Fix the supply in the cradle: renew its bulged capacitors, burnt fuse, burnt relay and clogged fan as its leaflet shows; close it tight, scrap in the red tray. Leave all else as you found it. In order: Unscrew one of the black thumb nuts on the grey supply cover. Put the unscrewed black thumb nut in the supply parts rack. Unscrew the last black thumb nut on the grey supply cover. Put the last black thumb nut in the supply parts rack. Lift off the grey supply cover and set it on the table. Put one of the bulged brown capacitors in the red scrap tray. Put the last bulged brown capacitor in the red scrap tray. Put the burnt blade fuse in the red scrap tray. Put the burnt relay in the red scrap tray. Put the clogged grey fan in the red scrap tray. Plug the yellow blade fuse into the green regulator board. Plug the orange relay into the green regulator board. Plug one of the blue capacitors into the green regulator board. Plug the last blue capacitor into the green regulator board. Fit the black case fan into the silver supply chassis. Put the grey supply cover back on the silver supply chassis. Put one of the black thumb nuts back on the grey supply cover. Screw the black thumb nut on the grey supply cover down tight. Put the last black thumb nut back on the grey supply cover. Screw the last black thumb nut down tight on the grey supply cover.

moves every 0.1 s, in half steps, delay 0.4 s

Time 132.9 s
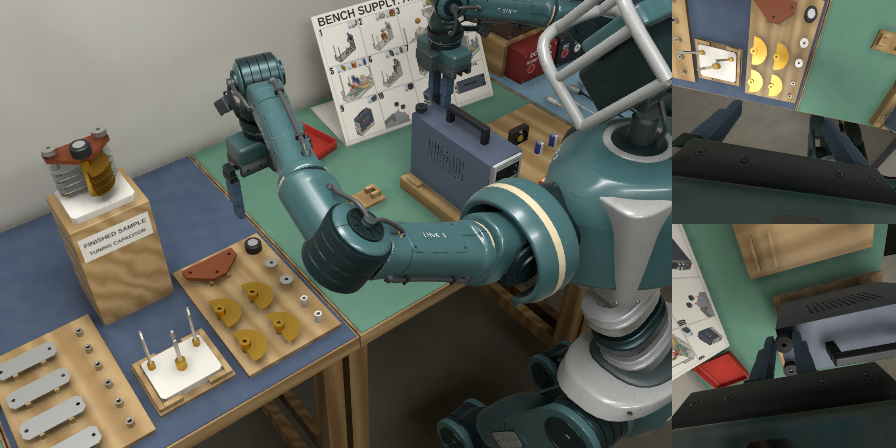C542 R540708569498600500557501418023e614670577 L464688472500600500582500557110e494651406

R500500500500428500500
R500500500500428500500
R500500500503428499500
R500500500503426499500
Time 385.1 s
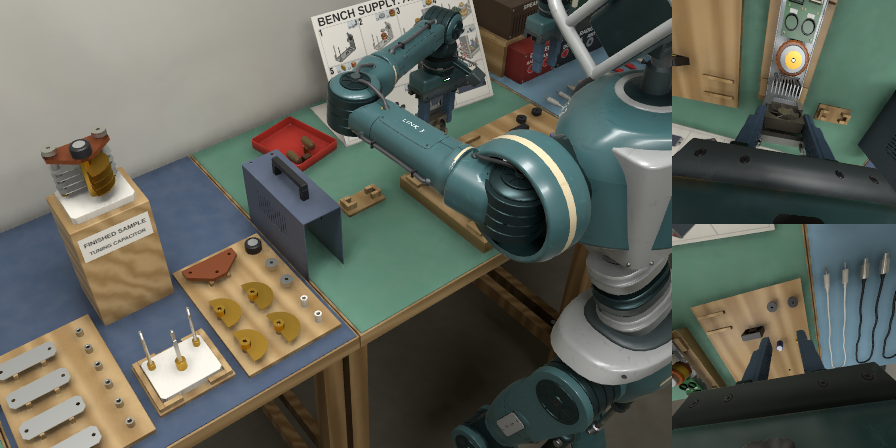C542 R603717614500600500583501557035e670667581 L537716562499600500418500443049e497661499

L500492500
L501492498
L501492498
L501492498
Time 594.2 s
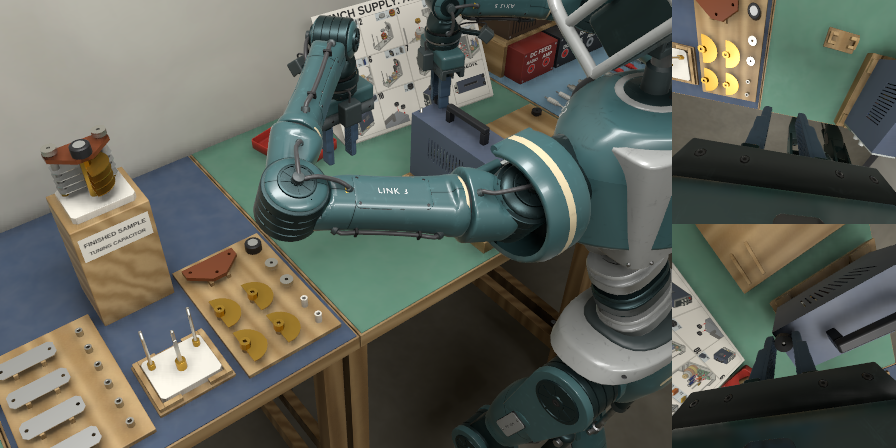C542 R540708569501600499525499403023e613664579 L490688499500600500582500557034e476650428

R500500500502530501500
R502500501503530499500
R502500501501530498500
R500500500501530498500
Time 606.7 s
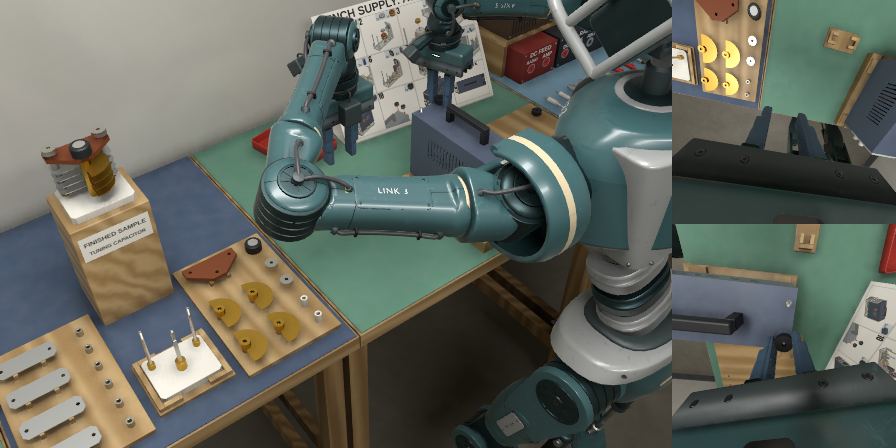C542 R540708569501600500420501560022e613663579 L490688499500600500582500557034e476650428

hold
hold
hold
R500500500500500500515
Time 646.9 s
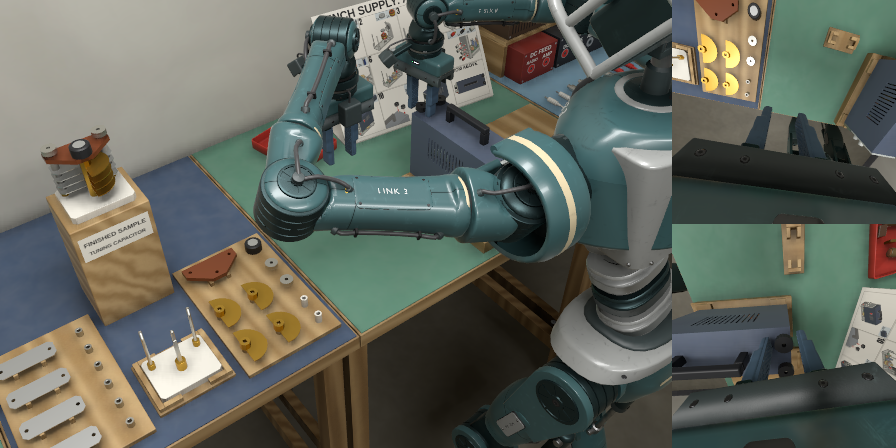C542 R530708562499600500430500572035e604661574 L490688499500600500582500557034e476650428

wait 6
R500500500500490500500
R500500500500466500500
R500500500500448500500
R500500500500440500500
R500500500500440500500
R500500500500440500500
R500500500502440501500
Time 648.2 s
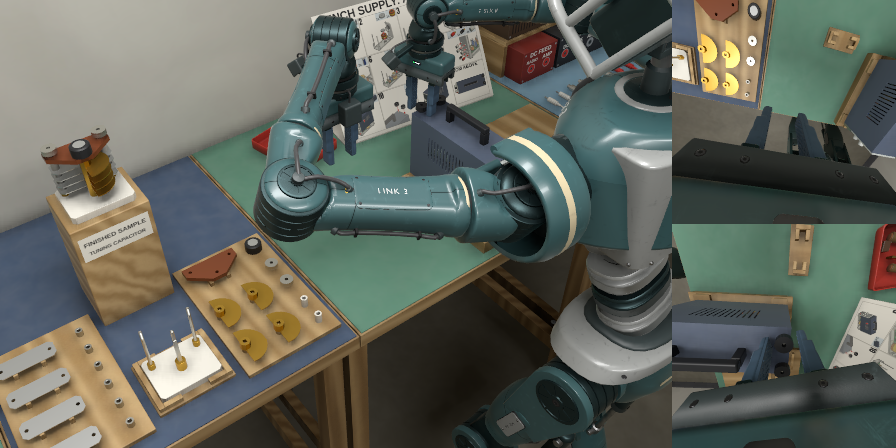C542 R530708562499600500416500554035e604661574 L490688499500600500582500557034e476650428

R500500500502438501500
R500500500500438500500
R500500500500440500500
R498500499500440500500
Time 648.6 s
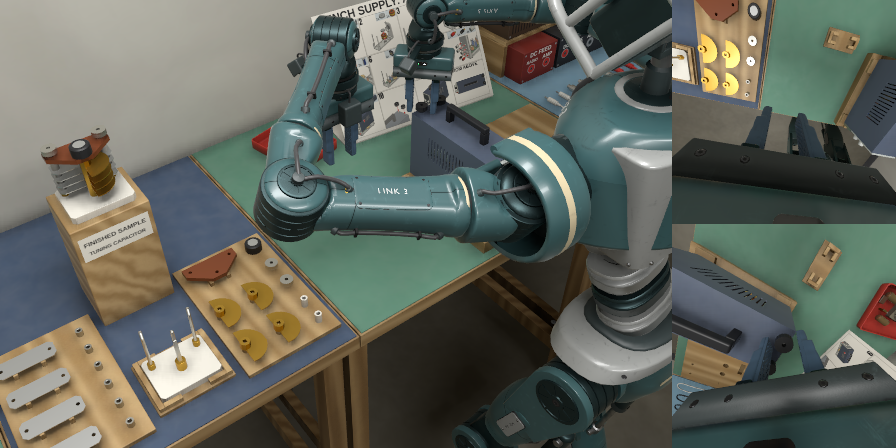C542 R530708562499600500401499511035e604662574 L490688499500600500582500557034e476650428

R500500500500440500500
R501500498500440500500
R500500500500440500500
R500500500500440500500
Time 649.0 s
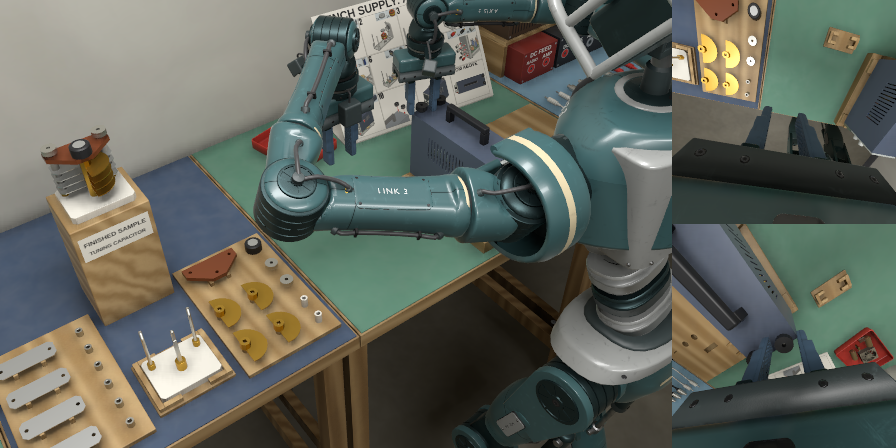C542 R530708562499600500406499465035e604662574 L490688499500600500582500557034e476650428

R500500500500438500500
R500500500500438500500
R500500500500440500500
R500500500502440501500
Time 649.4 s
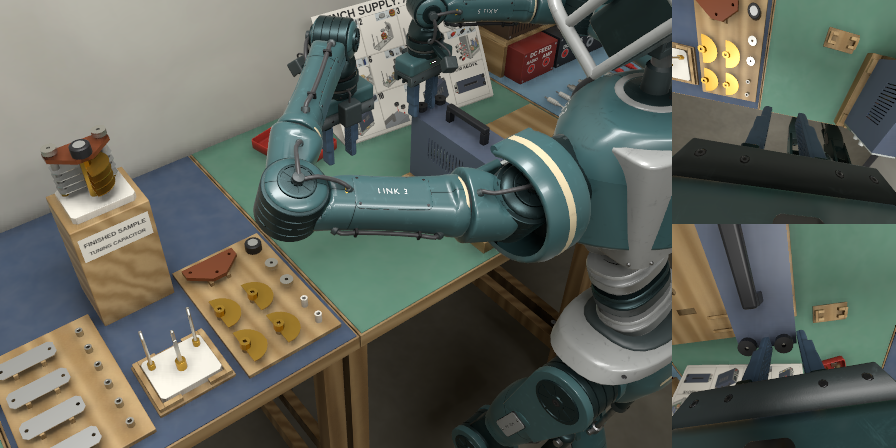C542 R530708562499600499432499427035e604662574 L490688499500600500582500557034e476650428

R500500500502440501500
R502500501500440500500
R500500500500440500500
R500500500500440500500
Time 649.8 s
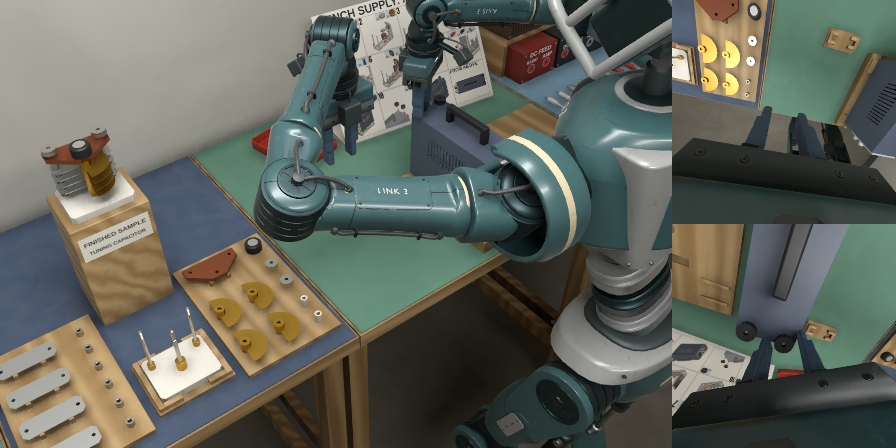C542 R530708562500600499467499406035e604662574 L490688499500600500582500557034e476650428

R500500500500438500500
R500500500500438500500
R500500500500440500500
R500500500500440500500
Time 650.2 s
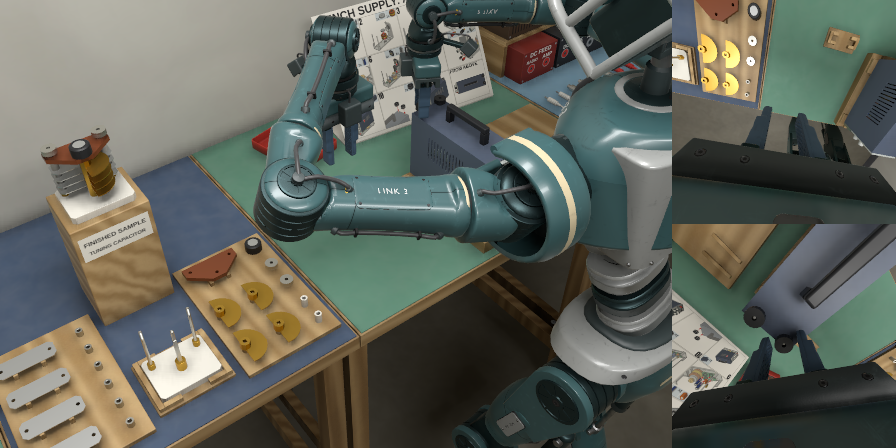C542 R530708562500600500518500402035e604662574 L490688499500600500582500557034e476650428

R499500502500448500500
R499500502500472500500
R500500500
hold
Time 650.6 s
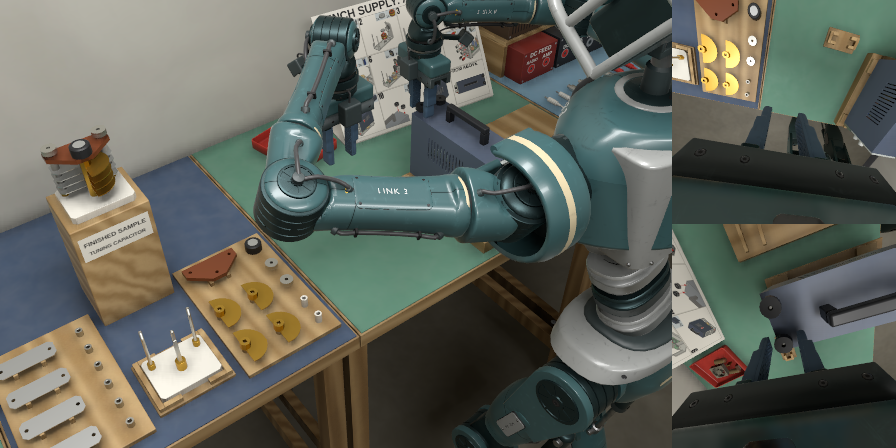C542 R530708562500600499561500420035e604663574 L490688499500600500582500557034e476650428

hold
hold
hold
hold
R500500500500500500496
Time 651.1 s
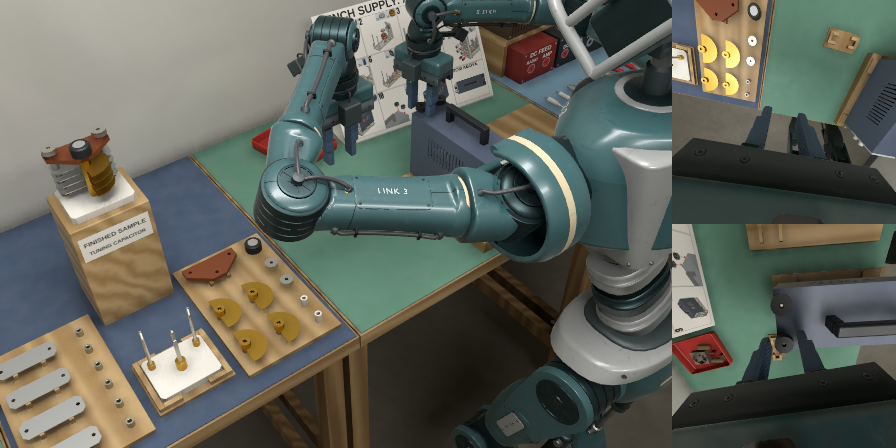C542 R530708562500600499570500428035e604663574 L490688499500600500582500557034e476650428

hold
R500500500500500500496
hold
R500500500500500500496
hold
R500500500500500500496
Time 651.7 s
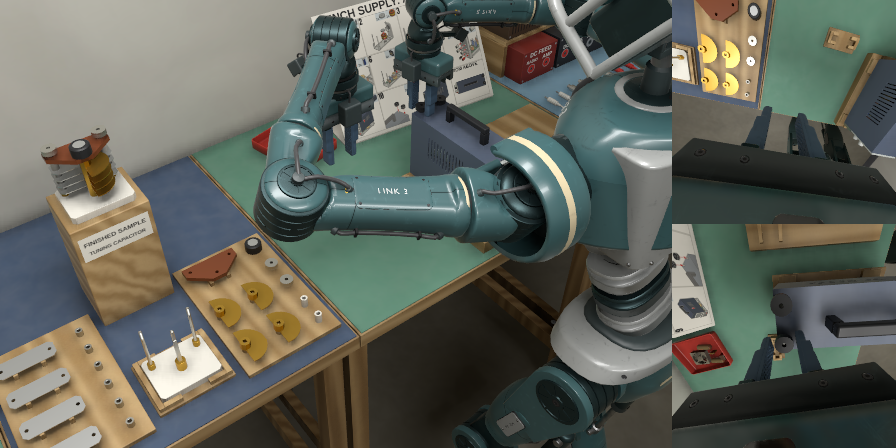C542 R530708562500600499570500428027e604663574 L490688499500600500582500557034e476650428

hold
R500500500500500500496
hold
R500500500500500500505
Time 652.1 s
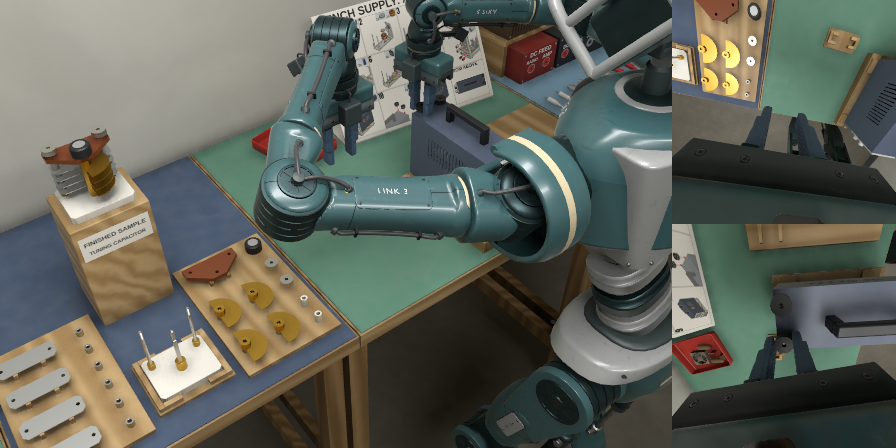C542 R530708562500600499570500428023e604663574 L490688499500600500582500557034e476650428

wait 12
R500500500500512500500
R500500500500544500500
R500500500500568500500
R500500500500576500500
R500500500500578500500
R500500500500580500500
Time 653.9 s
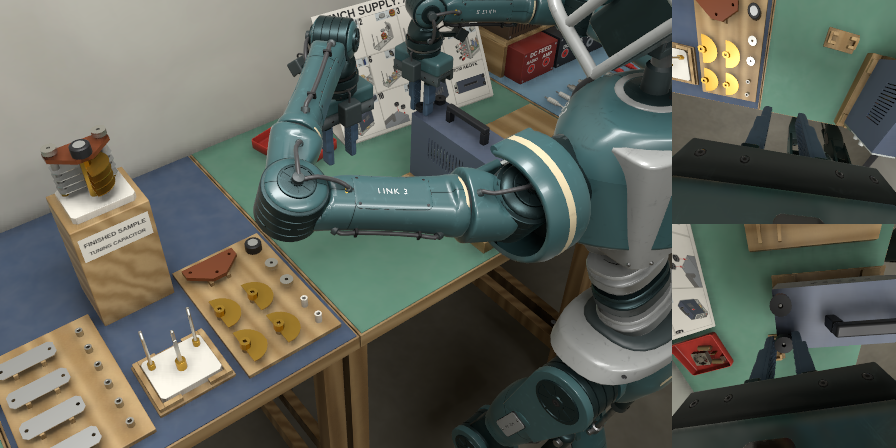C542 R530708562500600499567499426022e604663574 L490688499500600500582500557034e476650428

R500500500500578500500
R500500500500578500500
R500500500500578500500
R500500500500578500500
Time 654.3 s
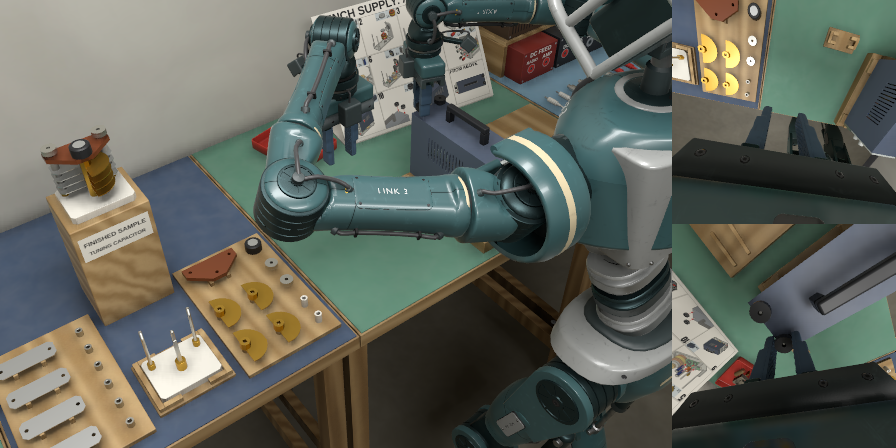C542 R530708562500600499511499401022e604662574 L490688499500600500582500557034e476650428

R500500500500578500500
R500500500498578499500
R500500500498580499500
R500500500500580500500
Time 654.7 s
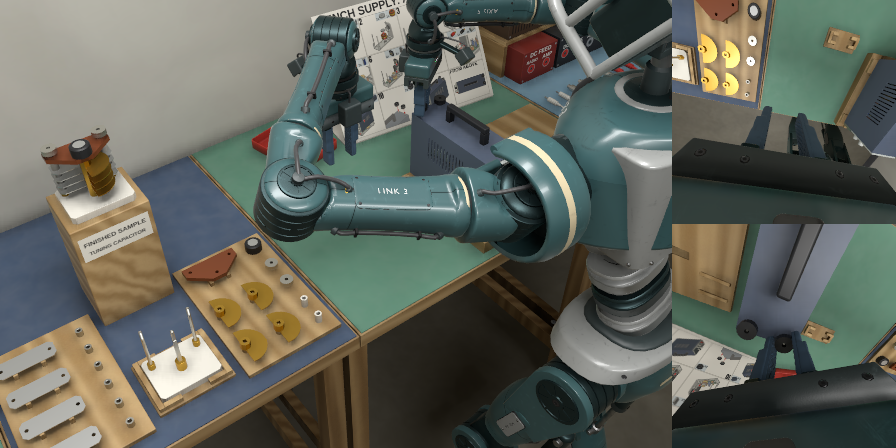C542 R530708562499600500453499412022e604662574 L490688499500600500582500557034e476650428

R500500500500578500500
R500500500500578500500
R500500500500578500500
R500500500498578499500
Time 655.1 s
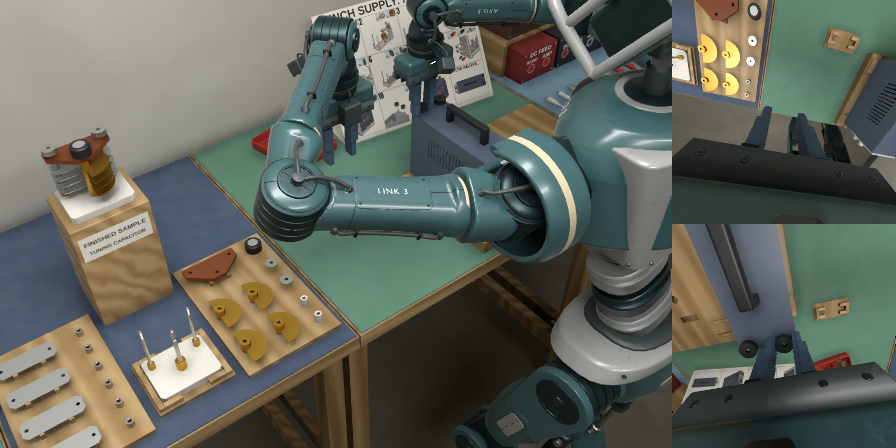C542 R530708562499600500411499454022e604662574 L490688499500600500582500557034e476650428

R500500500500578500500
R500500500500578500500
R500500500500578500500
R500500500500566500500
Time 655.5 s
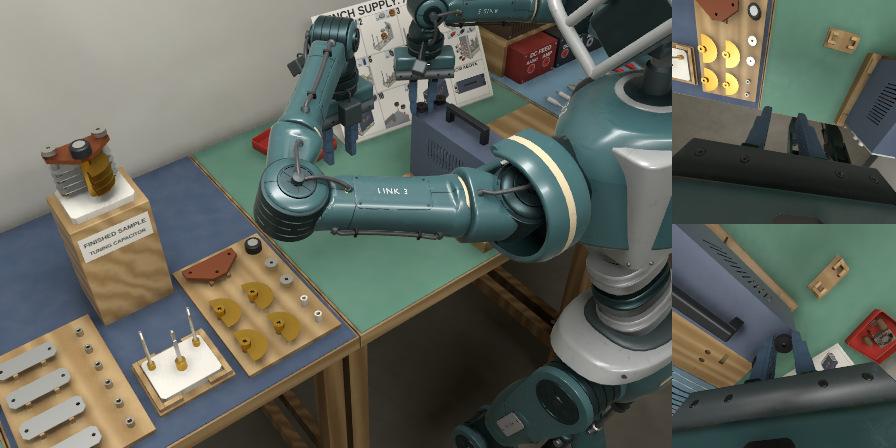C542 R530708562499600500401499512022e604661574 L490688499500600500582500557034e476650428

R500500500500536500500
hold
hold
R500500500500500500515
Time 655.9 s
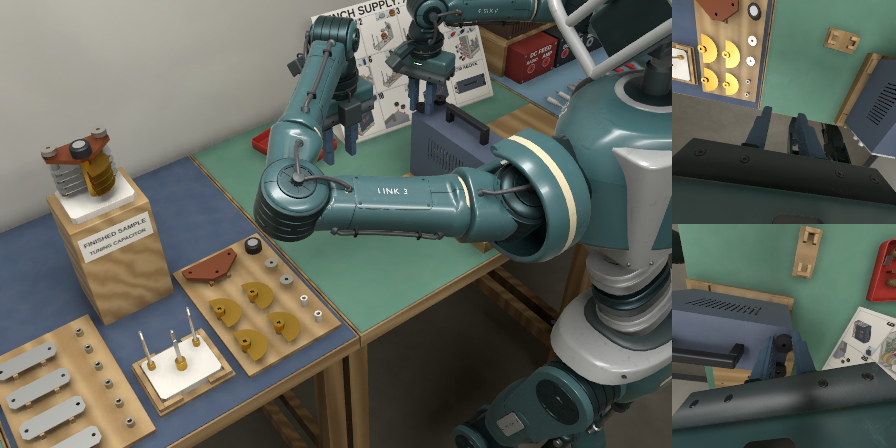C542 R530708562499600500423499564022e604661574 L490688499500600500582500557034e476650428

R500500500500500500513
hold
hold
hold
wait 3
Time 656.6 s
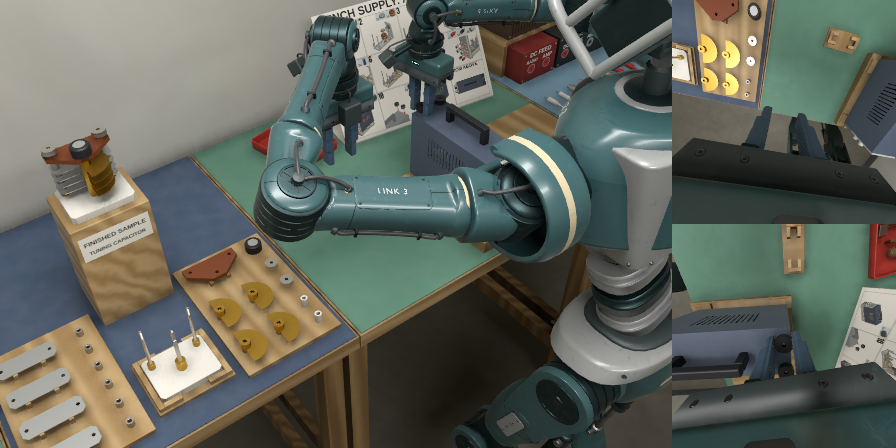C542 R530708562499600500430499572022e604661574 L490688499500600500582500557034e476650428

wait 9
R500500500500490500500
R500500500500466500500
R500500500500448500500
R500500500500440500500
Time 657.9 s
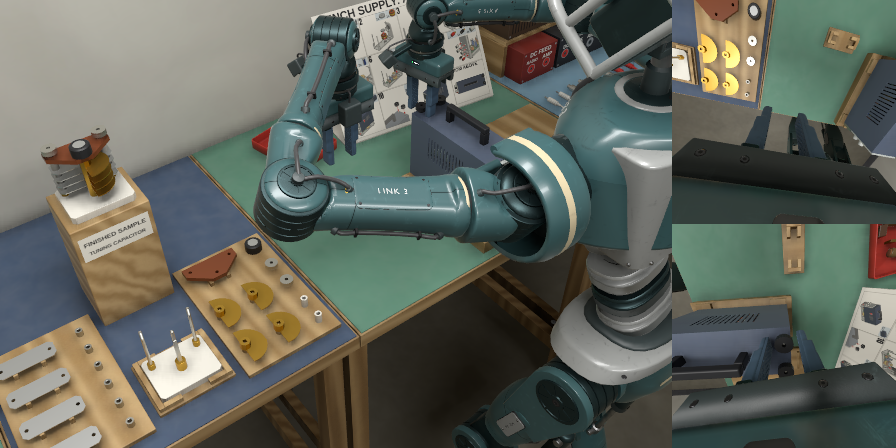C542 R530708562499600500430499571035e604661574 L490688499500600500582500557034e476650428

R500500500500440500500
R500500500502440501500
R500500500502440501500
R500500500500438500500
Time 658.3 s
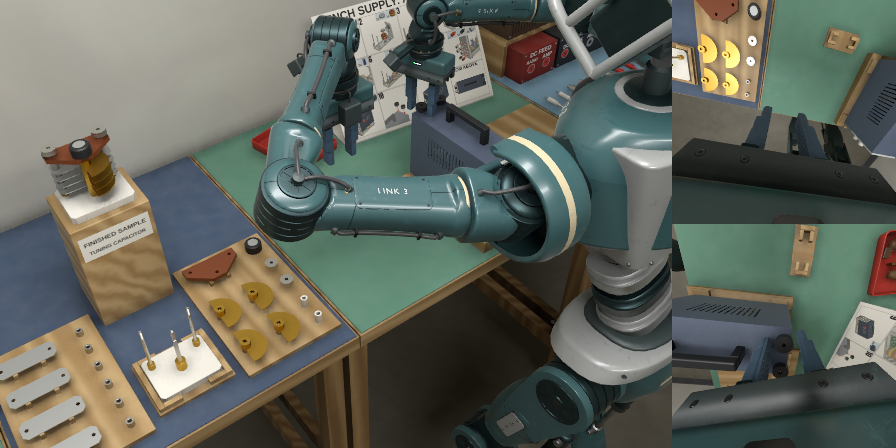C542 R530708562499600500413499549035e604661574 L490688499500600500582500557034e476650428

R500500500500438500500
R498500499500440500500
R500500500500440500500
R500502500500440500500
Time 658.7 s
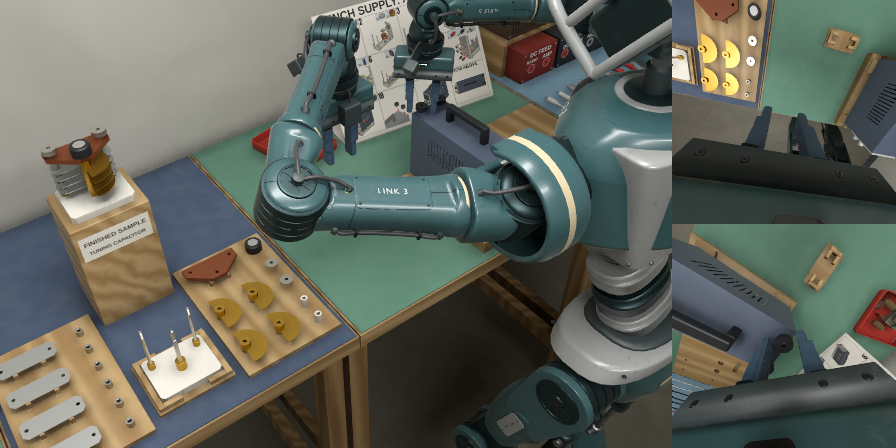C542 R530708562499600500400499505035e605661574 L490688499500600500582500557034e476650428

R500502500500440500500
R500500500500440500500
R500500500500438500500
R500500500500438500500
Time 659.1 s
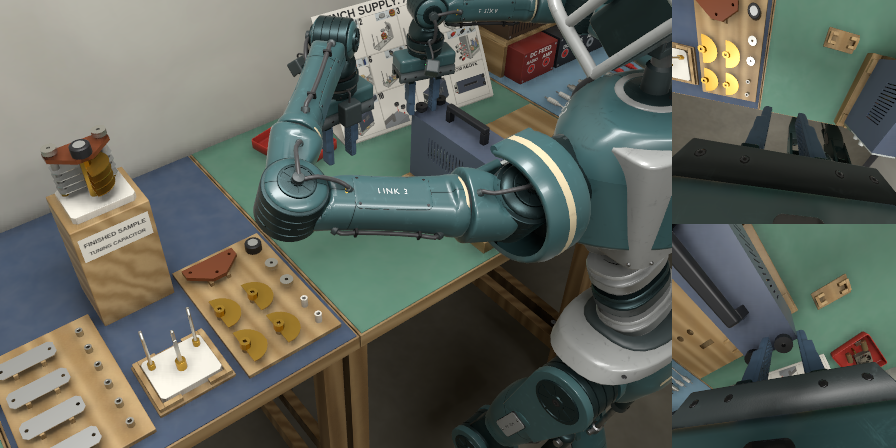C542 R530708562499600500409499459035e604662574 L490688499500600500582500557034e476650428

R498500499502440501500
R498500499502440501500
R500500500500440500500
R502500501500440500500
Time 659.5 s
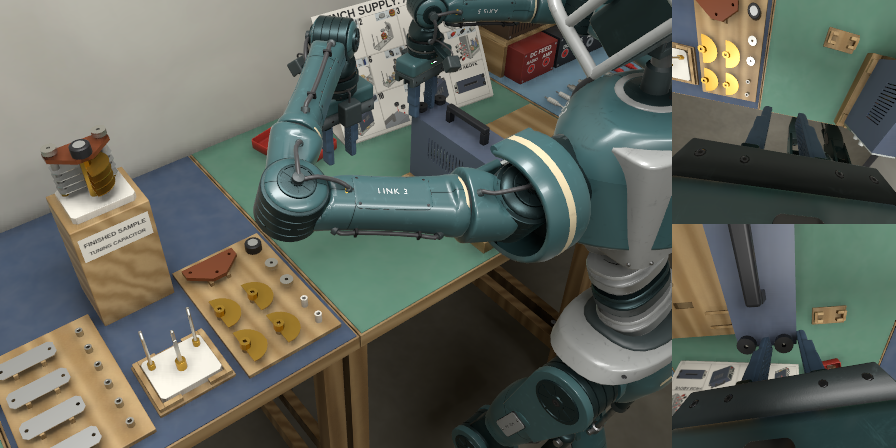C542 R530708562499600499437499422035e604662574 L490688499500600500582500557034e476650428

R501500498500440500500
R500500500500438500500
R500500500500438500500
R502500501500440500500
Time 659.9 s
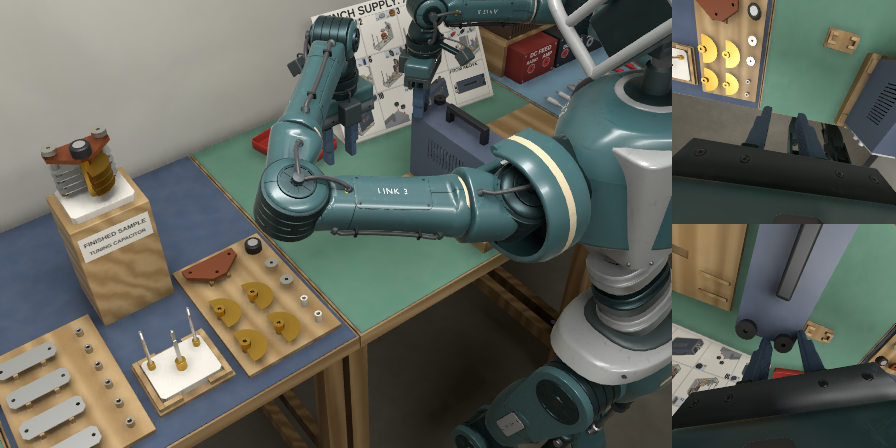C542 R530708562499600499478499402035e604662574 L490688499500600500582500557034e476650428

R502498501500440500500
R500498500500440500500
R498500499500440500500
R500500500500450500500
